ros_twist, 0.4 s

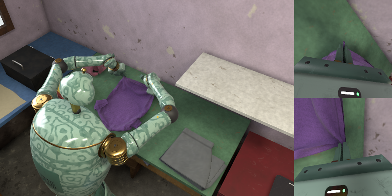R 692 -74 90, 47 15 -87, 87 10 49, 3. L 694 185 94, 49 -14 -86, 38 -85 36, 4. Base. Camera -346 -727 1296, 57 40 -72, 57 -82 0

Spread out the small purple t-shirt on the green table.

right_twist: {linear: {x: 0.089, y: -0.002, z: -0.111}, angular: {x: -0.02, y: -0.12, z: 0.00}}
right_gripper: {position: 0.005}
left_twist: {linear: {x: 0.093, y: -0.001, z: -0.108}, angular: {x: 0.00, y: -0.10, z: 0.00}}
left_gripper: {position: 0.005}
cmd_vel: {linear: {x: 0.000, y: 0.000}, angular: {z: 0.000}}
